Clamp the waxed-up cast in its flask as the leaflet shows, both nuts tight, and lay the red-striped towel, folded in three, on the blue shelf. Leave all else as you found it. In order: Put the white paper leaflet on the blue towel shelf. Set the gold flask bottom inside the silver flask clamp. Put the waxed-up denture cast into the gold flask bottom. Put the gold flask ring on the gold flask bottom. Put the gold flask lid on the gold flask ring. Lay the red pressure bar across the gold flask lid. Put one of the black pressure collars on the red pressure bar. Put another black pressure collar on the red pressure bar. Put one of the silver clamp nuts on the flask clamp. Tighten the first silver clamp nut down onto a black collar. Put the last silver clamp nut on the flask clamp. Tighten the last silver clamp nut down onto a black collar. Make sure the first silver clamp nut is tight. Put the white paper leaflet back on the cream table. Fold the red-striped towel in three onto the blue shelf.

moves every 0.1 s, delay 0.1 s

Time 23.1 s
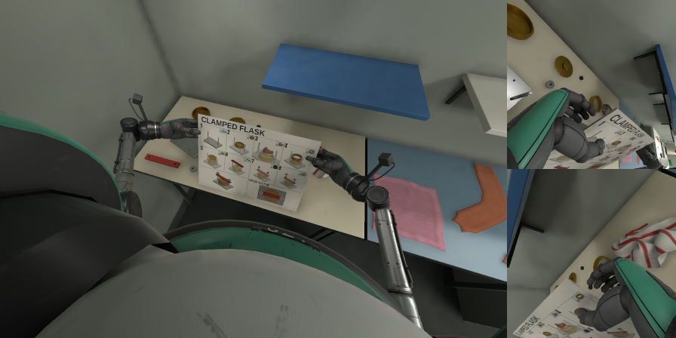C560 R550625335411510545544550575042t515519624i521575625m504578625r488577622l473579609e570600212 L457624363596500472476449417036t515476623i521427625m504423624r488422622l473421610e429595277 E517560

hold
hold
hold
R500499500t500502500i500497500m500497500r500497500l500498500 Lt500497500i500503500m500503500r500503500l500501500
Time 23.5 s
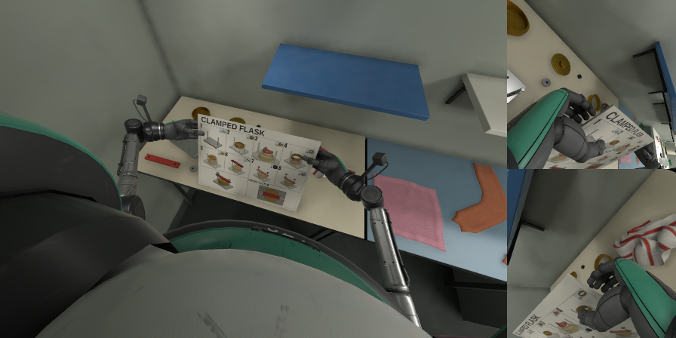C560 R548626336411510545544550575043t515518624i521576625m504576625r488577622l473579609e570600212 L459624362596500472476449417043t515482624i521424625m504424625r488423622l473421610e430596276 E517560

Rt500505500i500495500m500495500r500495500l500496500 Lt500494500i500505500m500505500r500505500l500503500
Ri500495500m500495500r500495500 Lm500505500r500505500
Rt500504500i500495500m500495500r500495500l500496500 Lt500495500i500505500m500505500r500505500l500503500
Rt500504500i500495500m500495500r500495500l500496500 Lt500496500i500505500m500505500r500505500l500503500
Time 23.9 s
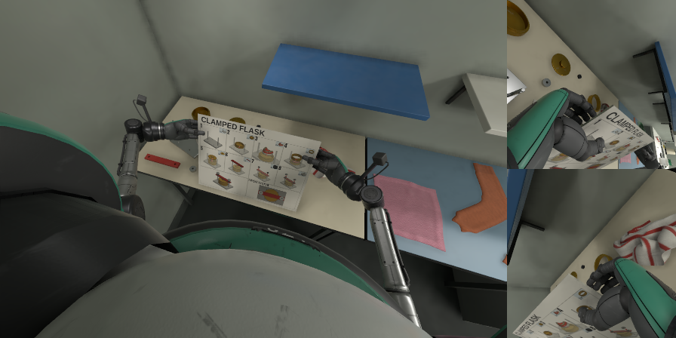C560 R548626336411510545544550575036t515521624i521572625m504572625r488573622l473576609e570600212 L459624362596500472476449417035t515478624i521428625m504428625r488427622l473423610e430596276 E517560

Rt500504500i500495500m500495500r500495500l500496500 Lt500496500i500505500m500505500r500505500l500503500
Rt500504500i500495500m500495500r500495500l500496500 L500500500499500500500t500496500i500505500m500505500r500505500l500503500
Rt500504500i500495500m500495500r500495500l500496500 Lt500496500i500505500m500505500r500505500l500504500
Rt500504500i500494500m500495500r500495500l500495500 Lt500495500i500505500m500505500r500505500l500504500
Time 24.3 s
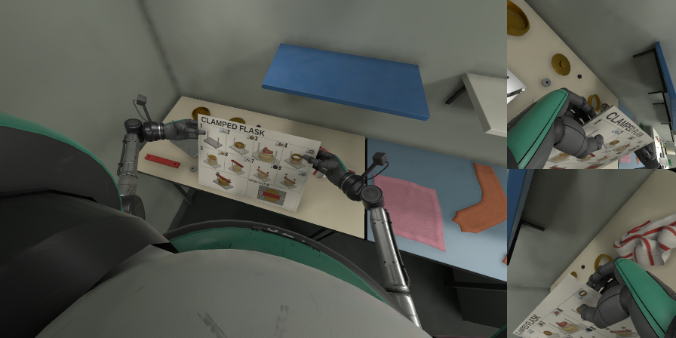C560 R548626336411510545544550575026t515526624i521566626m504566625r488567622l473571609e570600212 L459624362596500472476449418025t515473625i521434625m504434625r488433622l473426610e430596276 E517560

Rt500504500i500494500m500495500r500495500l500495500 Lt500495500i500505500m500505500r500505500l500504500
Rt500504500i500494500m500495500r500495500l500495500 Lt500496500i500505500m500505500r500505500l500505500
Rt500504500i500494500m500495500r500495500l500495500 Lt500495500i500505500m500505500r500505500l500505500
Rt500505500i500494500m500495500r500495500l500494500 Lt500495500i500505500m500506500r500505500l500506500
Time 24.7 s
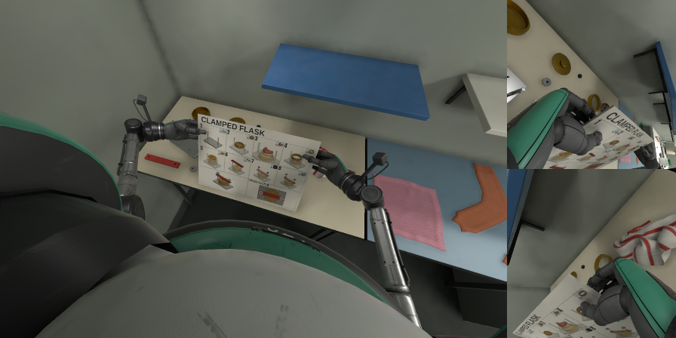C560 R548626336411510545544550575015t515530624i521559626m504560626r488561622l473565609e570600212 L459624362596500472476449418013t515468625i521440625m504440626r488439622l473431610e430596276 E517560

Rt499500500i500494500m500495500r500494500l500494500 Lt500495500i500505500m500506500r500505500l500506500
Ri500494500m500494500r500494500l500494500 Lt500495500i500506500m500506500r500505500l500506500
Rt500502499i500498499m500499499r500494500l500493500 Lt500499500i500503500m500501500r500506500l500507500
Rt501512497i500495498m500498499r500497500 Lt500490496i500504498m500502498r500506500l500510500
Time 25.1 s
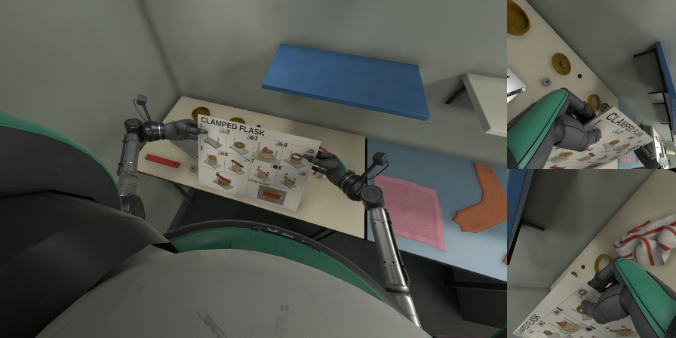C560 R548625336411510545544550575007t515532625i521553626m504554626r488554622l472558610e570600212 L459624362596500472476449418002t515463625i521446626m504447626r488445622l473439610e430596276 E517560

Rt502524492i499490495m500496497 Lt502477490i499510495m500505496
Rt504533485i499485492m500492496r500497500l500495500 Lt504466482i499515492m500508495r501506497
Rt504532484i498483491r501494497l501497499 Lr501507497
Rr501493496l502496499 Li497516492m501508496r501507496l501503499
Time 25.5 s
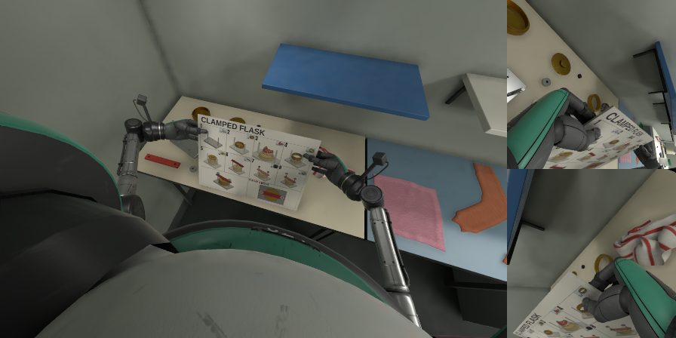C560 R548625336411510545543550575000t515537624i520550624m504551624r487551623l472553610e570600212 L459624362596500471476449418000t515461624i522449625m504448624r487448623l472448610e430596276 E517560

Rt504531485r501492496l502495498
Rr501494497l501496499
Ri498483492
Rr502494497
